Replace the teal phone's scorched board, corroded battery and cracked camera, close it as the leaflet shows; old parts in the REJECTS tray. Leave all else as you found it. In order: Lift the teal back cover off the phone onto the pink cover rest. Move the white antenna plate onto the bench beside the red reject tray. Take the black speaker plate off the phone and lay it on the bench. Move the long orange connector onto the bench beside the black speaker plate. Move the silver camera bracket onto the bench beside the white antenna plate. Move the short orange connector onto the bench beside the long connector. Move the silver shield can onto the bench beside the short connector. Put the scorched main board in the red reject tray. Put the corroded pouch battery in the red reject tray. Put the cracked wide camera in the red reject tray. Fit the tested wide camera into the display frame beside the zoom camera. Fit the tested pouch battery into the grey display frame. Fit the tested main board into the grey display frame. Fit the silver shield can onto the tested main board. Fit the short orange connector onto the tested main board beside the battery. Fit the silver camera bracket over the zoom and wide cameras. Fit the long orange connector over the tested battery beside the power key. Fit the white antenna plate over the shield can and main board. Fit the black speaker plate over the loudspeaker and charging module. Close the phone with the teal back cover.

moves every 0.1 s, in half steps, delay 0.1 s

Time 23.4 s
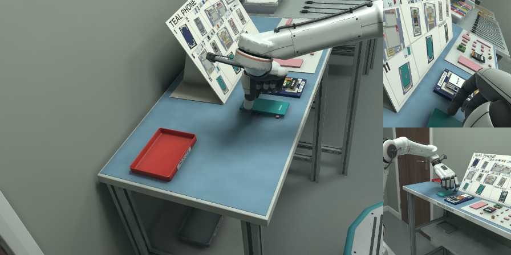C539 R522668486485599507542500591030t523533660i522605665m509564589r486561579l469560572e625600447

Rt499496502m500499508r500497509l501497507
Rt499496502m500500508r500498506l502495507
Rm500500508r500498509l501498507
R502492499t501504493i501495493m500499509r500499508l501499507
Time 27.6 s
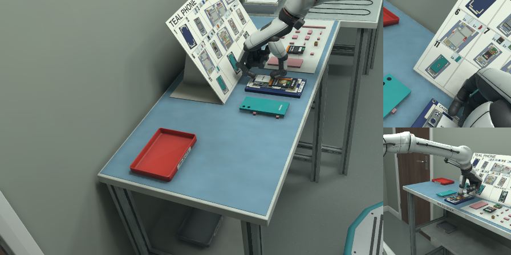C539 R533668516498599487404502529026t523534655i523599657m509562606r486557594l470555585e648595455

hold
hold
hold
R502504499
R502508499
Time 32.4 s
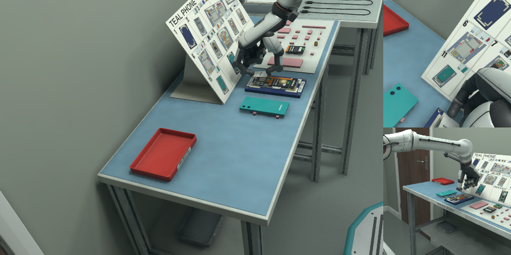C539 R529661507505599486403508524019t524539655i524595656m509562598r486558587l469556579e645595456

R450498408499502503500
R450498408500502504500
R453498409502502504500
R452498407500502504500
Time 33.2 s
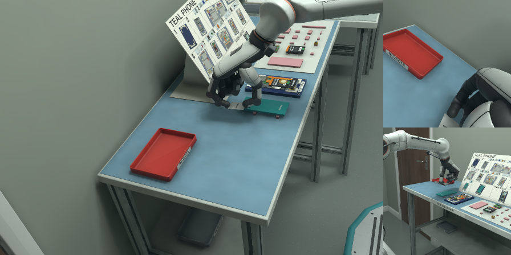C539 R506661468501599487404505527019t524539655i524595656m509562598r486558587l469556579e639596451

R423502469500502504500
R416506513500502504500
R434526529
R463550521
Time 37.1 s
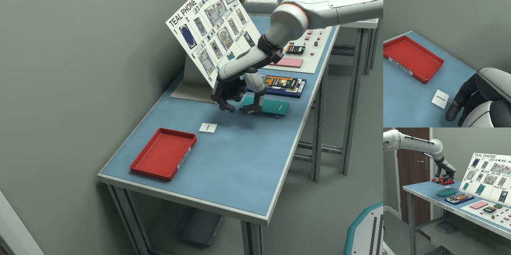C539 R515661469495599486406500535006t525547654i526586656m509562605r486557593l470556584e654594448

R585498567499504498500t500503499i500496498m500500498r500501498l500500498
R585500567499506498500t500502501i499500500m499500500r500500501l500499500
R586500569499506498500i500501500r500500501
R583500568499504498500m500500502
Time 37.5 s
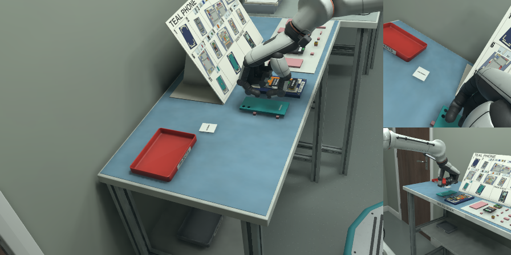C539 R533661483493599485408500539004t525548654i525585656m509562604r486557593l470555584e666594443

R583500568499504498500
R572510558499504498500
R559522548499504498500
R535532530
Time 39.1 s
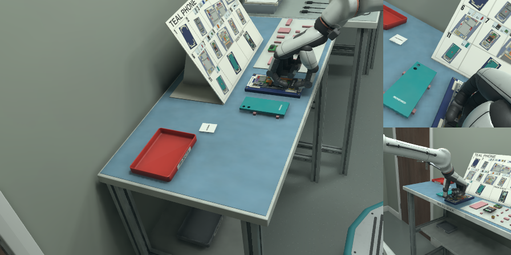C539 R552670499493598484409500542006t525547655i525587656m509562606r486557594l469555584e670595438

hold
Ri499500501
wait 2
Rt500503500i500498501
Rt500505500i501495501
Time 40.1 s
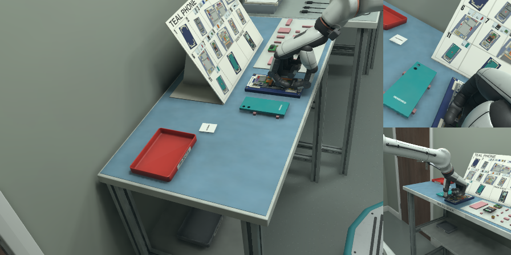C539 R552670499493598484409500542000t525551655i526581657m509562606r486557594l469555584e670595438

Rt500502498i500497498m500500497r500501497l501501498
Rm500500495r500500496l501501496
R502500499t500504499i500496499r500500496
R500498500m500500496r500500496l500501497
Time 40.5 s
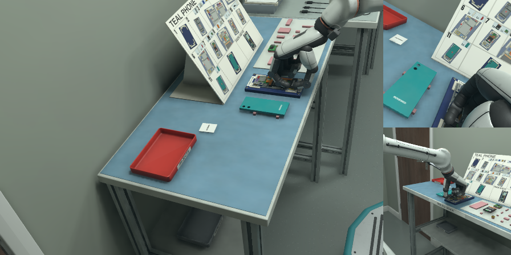C539 R552670499493598484409500542000t524551654i526581656m509562601r486557590l470556581e670595438

R500496500499500498500i501496499m500500496r500501497l500501497
Rr500501497
R500496500499500498500t501504498r500501498
R500494500499500498500
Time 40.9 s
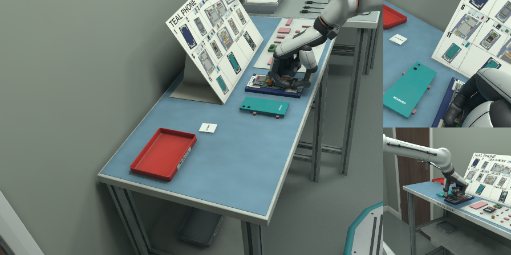C539 R552670499494598484409502542000t524551655i526580657m509562597r486558587l469557578e669595438

R500494500499500498500
R500494500499500498500
R500496500t500505498i500496499
R501496502499500498500i500496498m500501498r500501498l501500499
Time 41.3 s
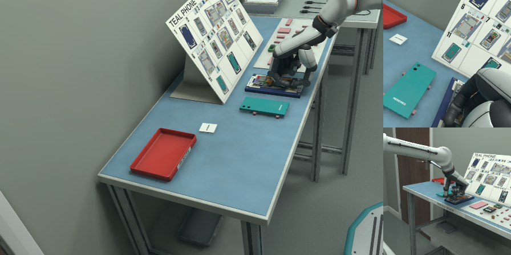C539 R552669499495598483409503542000t525551655i526580657m509562597r486558586l469557578e669595439

Rt500504498m500501497l501501498
Rm500501497r500501497
Rm500500498l500501498
Rr499501498
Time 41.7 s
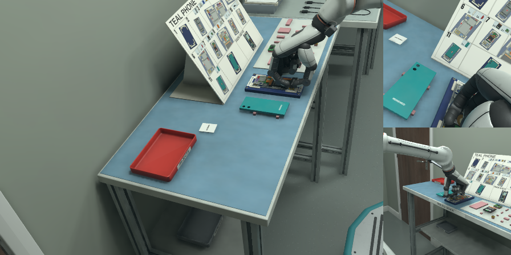C539 R552668499496598483409504542000t524551655i526580657m509563594r486559583l469558575e669595439

hold
R502498499
hold
Rr500500501
R500496500m500500501l501499501
R500492500i501497499
R500482500r500500501
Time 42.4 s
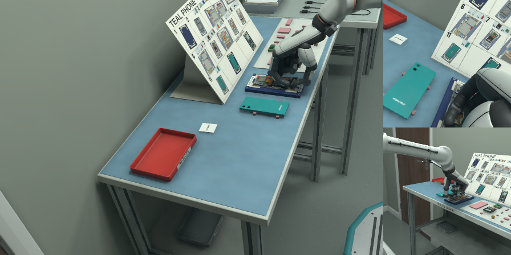C539 R552668499496598483409504542000t524551655i526580657m509562594r486559584l469558576e669595439

R498472496m500500501
R487468475r500500501l500500501
R474472450
R459482427501500502500
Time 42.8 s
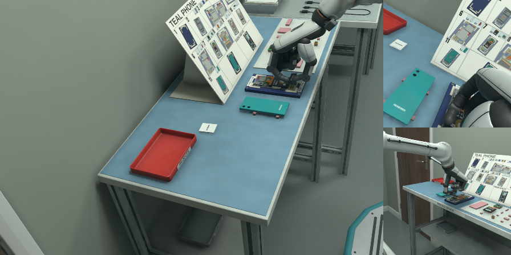C539 R550662496496598483409504542000t524552655i526580657m509562595r486559585l469558577e670595439

R451494415i500496498l501500500
R448500407501500502500t501504498m500500499r500500498l501500499
R446500408m500500498r500501498l501500498
R449500409
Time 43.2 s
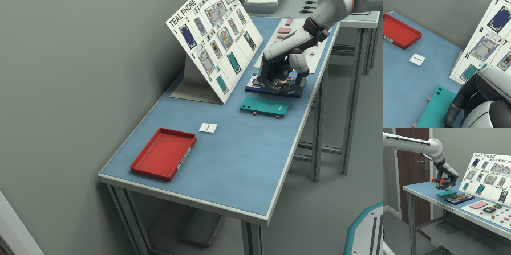C539 R539661477495599484410503543000t524552655i526580657m509562595r486559584l469558576e671595442

R449500409500498504500i501495497
R449500409m500500501
R448500407l500500501
R448502407499500503500r500500501
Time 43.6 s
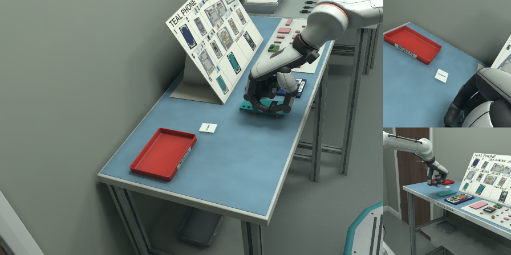C539 R528661457494599485409501542000t524551655i526580657m509562594r486560583l470558575e665594446

R452510416
R468534442
R484558470
R496554491497500503500
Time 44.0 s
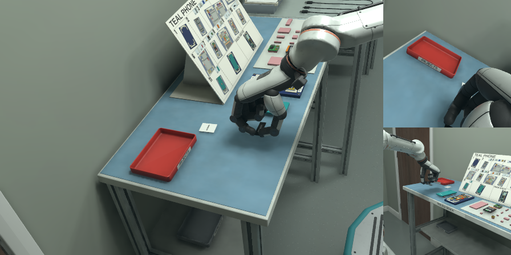C539 R519666441494599485409501542000t524551655i526580657m509562594r486560584l469558576e657594446

R502540499
R503522503
R503510503
Rt501503499i501496499m500500499r500500499l501500499
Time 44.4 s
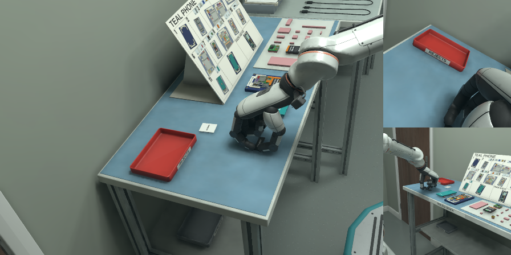C539 R518674440493599485409500542000t524551655i526580657m509562594r486560584l469558576e657594446

R503502503i501497499m500500501r500499500l501500500
hold
Rt500504498i500496498m499500500
Ri500497499m500500499r500500499
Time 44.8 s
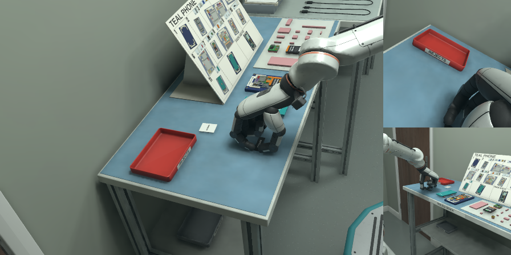C539 R518674440492598484409500542000t525551655i526580657m509562595r486559584l470557576e657594446

Rt500501500i500499500
Rt500499500i500501500r500501500
Rt500498500i500502500
Rt500497500i500503500m500500501
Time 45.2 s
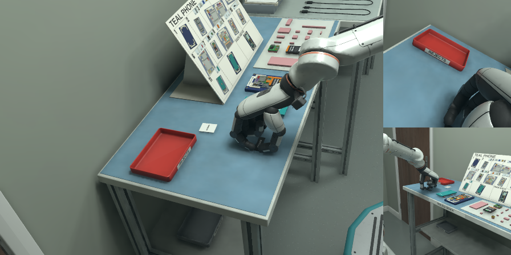C539 R518674440493598484409500542000t524550655i526580656m509562594r486560584l470558576e657594446

Rt500497500i500504500
R501500502t501495500i500505500
hold
Rt500495501
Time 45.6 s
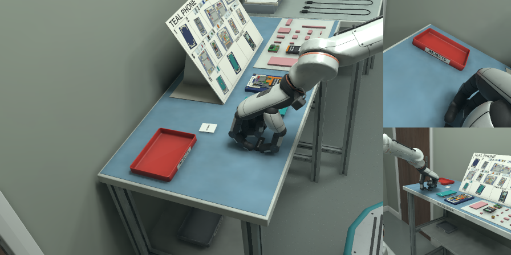C539 R518674440493599484409500542006t525546654i526585656m509562595r486560584l470558576e657594446

hold
hold
R503496501
hold
R501496502r500499500
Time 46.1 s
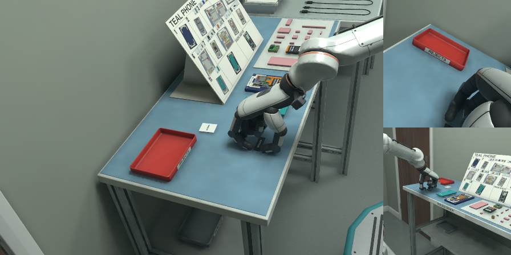C539 R518674440493599484409500542009t525543655i526586656m509562595r486560584l470558576e657594446

Rt499502500i499501501m500499505r500498504l500498503
Rt500503499i499501500m500499508r500497505l501497504
Rm499500508r500497505l501497504
Rm499501506r500499504l501499503
Rt500501500l500500502
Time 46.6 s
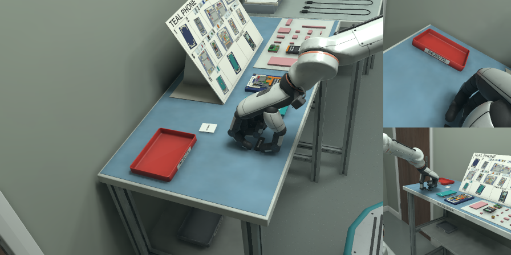C539 R518674440493599484409500542007t525546655i525587656m509561602r487556589l470554580e657594446

Rm500500502r499500503l500500502
Ri500499500r499500502l500500502
Rm500500501r500501502l500501502
Rr500501502
hold
Rl501500501
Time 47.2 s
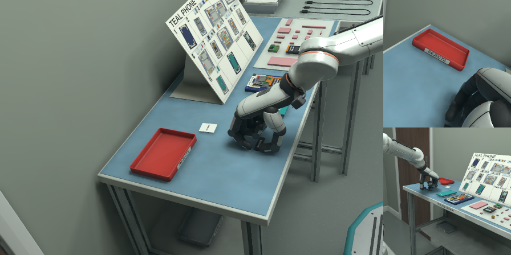C539 R518674440493599484409500542006t525547655i525587657m509562605r486557594l469555584e657594446

R503492501t500505500i501495500
R503478501
R504458505500502500500i500495500
R504438509500504500500t500501499i500498499m500500499r500500499l500501499
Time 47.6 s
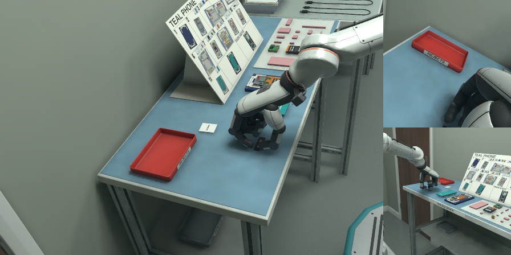C539 R519670441493598484410500543000t525551655i526582657m509562605r486557594l470555585e658594446

R512440521500512500500t499500500i500499500m500500501l500501500
R523464538500526500500t500499499i500498499m500501500
R531486550500534500500t500502499i500496499m500500498r500500497l500500498
R533498553502536499500t500501500i499500500m500501500r500500501l500499500
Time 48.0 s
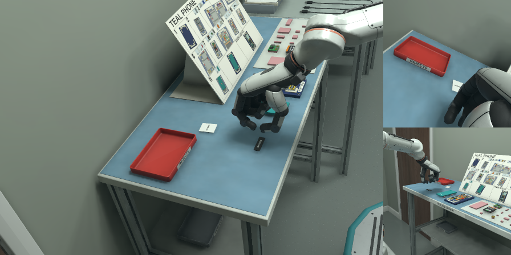C539 R522661448489598485418500557000t524551654i526581656m509562605r486557593l470556584e662594447

R533502553501536497500i500501501m500500501r500500501
R531500554501536497500
R531500554502536499500l501500501
R533500553502536499500
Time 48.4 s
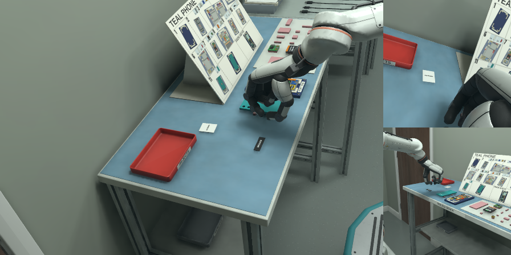C539 R529661459486598488437500577000t524552654i526582657m509562605r486557594l470555584e666594447

R533500553502538499500
R531502554501538497500
R531502554503538497500
R531502554503536497500
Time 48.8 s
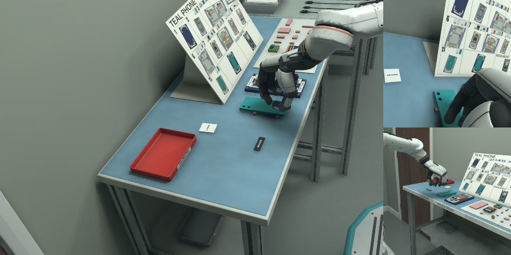C539 R535661471483598493461500592000t524552654i526582657m509562605r486557594l470555585e667594446

R530500552501536497500
R530500552501536497500
R531500554502538499500
R531502554502538499500
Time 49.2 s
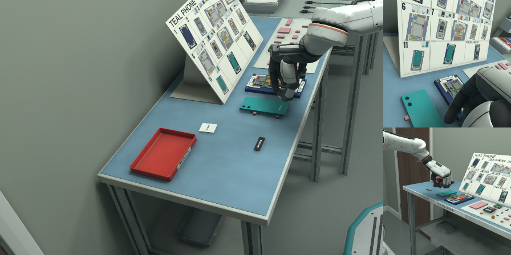C539 R542661483482598497487501599000t524552654i526582657m509562605r486557594l470555585e665594446

R532502552501536497500
R530502552501536497500
R530500552503536497500
R531500554503538497500
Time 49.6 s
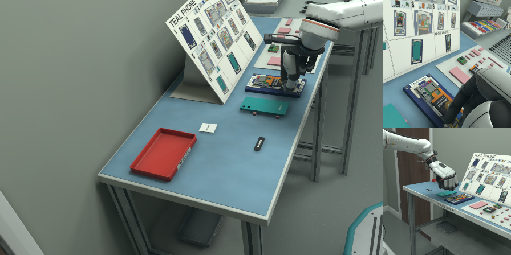C539 R548661494482598502514501599000t524552654i526582657m509562605r486557594l470555585e662594446

R531502554501538497500
R528502553501536497500
R528508549502534499500
R523520542502530499500
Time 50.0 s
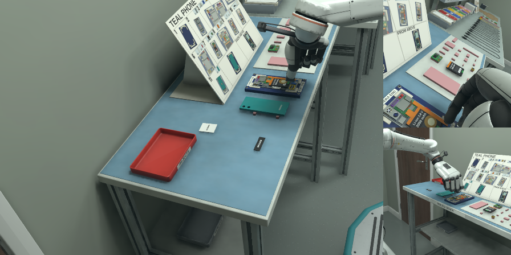C539 R554661506483598507540501591000t524552654i526582657m509562605r486557594l470555585e657594447

R517528528501520497500
R508532514
R503524503
R502512499
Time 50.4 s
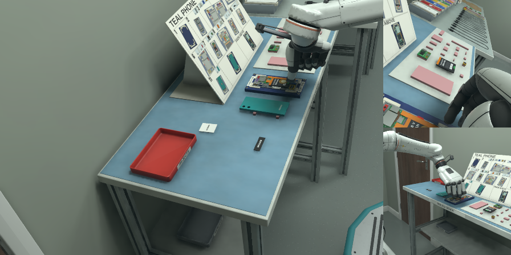C539 R556667510485599508548500588000t524552654i526582657m509562605r486557594l470555585e654594448

hold
hold
R501504502
R500508500
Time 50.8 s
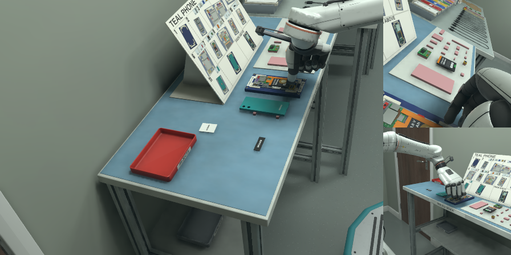C539 R556668510485599508548500588000t524552654i526582657m509562605r486557594l470555585e654594448

R500508500
R500506500
hold
R503502501
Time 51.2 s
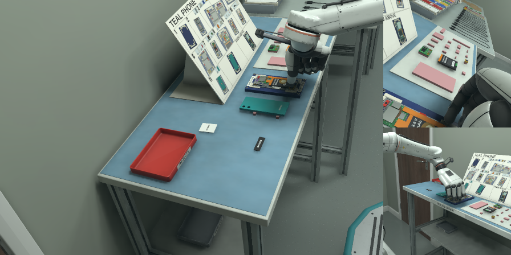C539 R556670510485599508548500588000t524552654i526582657m509562605r486557594l470555585e653594448

hold
hold
hold
Rt500499501
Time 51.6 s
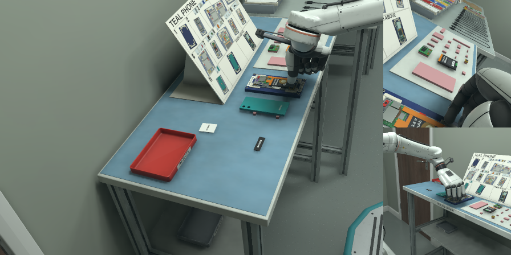C539 R556670510485599508548500588000t524552654i526582657m509562605r486557594l470555585e653594448

hold
Rt500502501i500497500
Rt500504501i500495500
Rt500504500i500494499
Rt500504500i501494499
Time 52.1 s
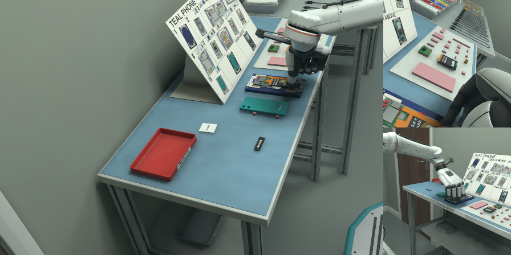C539 R556670510485599508548500588000t525555655i526578658m509562605r486557594l470555585e653594448

Rt500500499i500498499
Rt500503498i501495497m500500498r500500498l500501498
R500500500t500506497i501493496m500499495r500500496l501500496
Rt501507497i502492496r500500496l501501496
R499498498m500500495r500500496l501501496
R499498498m500500495r500500496l501501496
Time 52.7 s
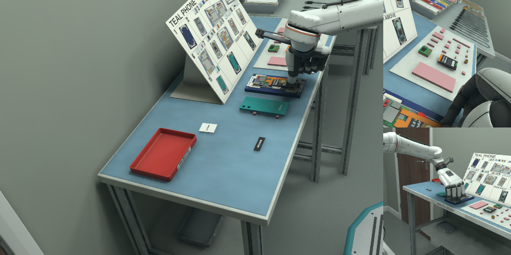C539 R556670509485599508548500588000t525555655i527578657m509561600r486557590l470556581e653594448

R499498498t501508496r500500496
R501498497m500500496r500501496l500501497
Rm500500496r500501496l500501497
R502496499
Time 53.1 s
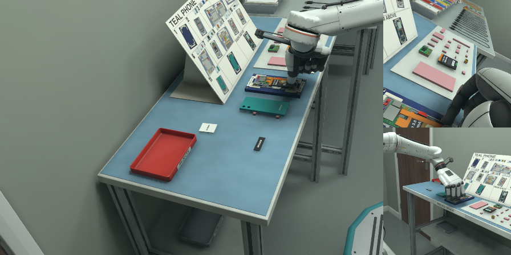C539 R556670509485599508548500588000t525555655i527578657m509561595r486558585l470557576e653594448

Rm500501496r499501496l500501497
hold
R501500502
Rm500502498r500502498l500501498
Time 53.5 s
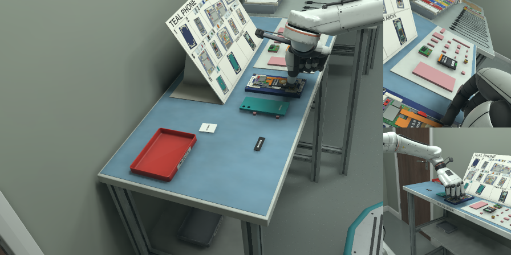C539 R556669509485599508548500588000t525555655i527578657m509562591r486558581l469558573e653594448

hold
R502496499
R502494499r499502499
R500492500
R501484502
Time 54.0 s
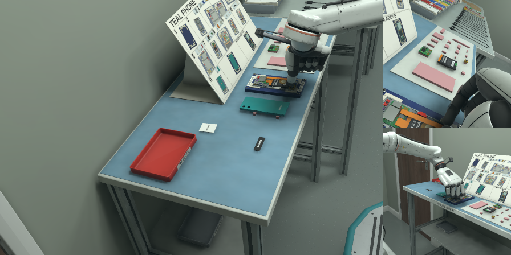C539 R556669509485599508548500588000t525555655i527578657m509564589r486561579l469559572e653594448

R501476497
R496468482
R486464463
R477476438500498500500
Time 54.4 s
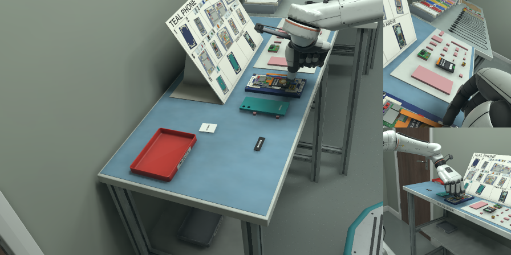C539 R555663506485598509548500588000t525555655i527578657m509564589r485561579l469559572e653594447

R469492420
R466500410500498500500
R466500408498496501500
R466502410
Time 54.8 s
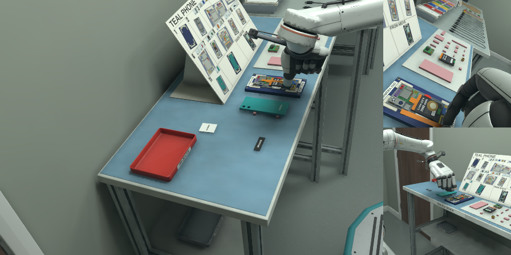C539 R548661489485598509547499588000t525555655i527578657m509564589r485561579l469559572e649594447

R466502408
R466500408498496501500
R466500408
R467508412
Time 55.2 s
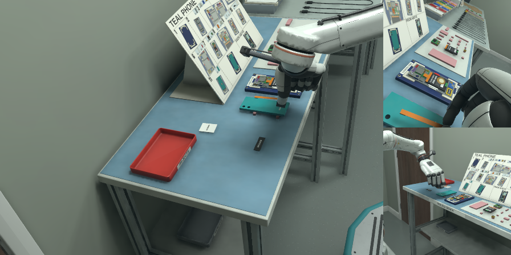C539 R541661469484598509545499589000t525555655i527578657m509564589r485561579l469559572e641596444

R469520420497496499500
R480540445
R492554477
R499550494
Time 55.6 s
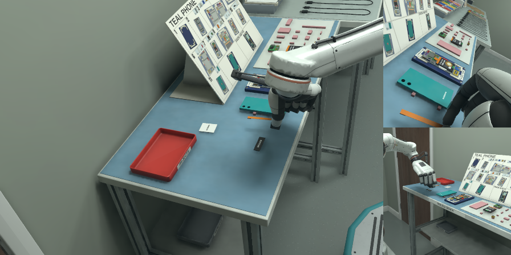C539 R535667454485598509544499590000t525555655i527578657m509564589r485561579l469559572e634598440

R503534501
R503518503
R503508501
hold
